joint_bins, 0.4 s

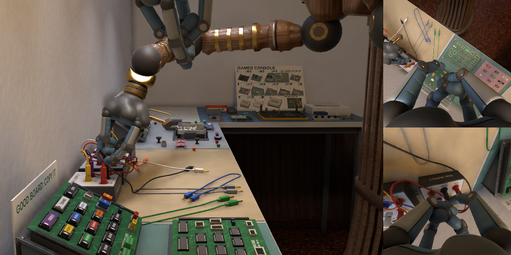R joints 26 86 -98 103 67 -63 43, 724 71 93, 35 29 -89, 68 57 45, 0, tips 0 21 148, 9 10 171, 0 -24 107, -11 11 171. L joints 73 108 -79 104 132 -97 22, 538 364 367, -23 -29 -93, -96 25 15, 0, tips 0 -20 149, 20 0 179, 0 24 107, -20 0 179. Torso joints 301. Base. Camera 581 1175 383, -6 -98 -18, -100 6 0

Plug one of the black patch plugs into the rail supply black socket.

128 133 134 130 134 123 126 0 128 128 128 128 128 128 128 128 128 128 128 128 129 128 129 129 128 128 128 0 128 128 130 128 128 128 128 128 128 128 128 128 128 128 128 128
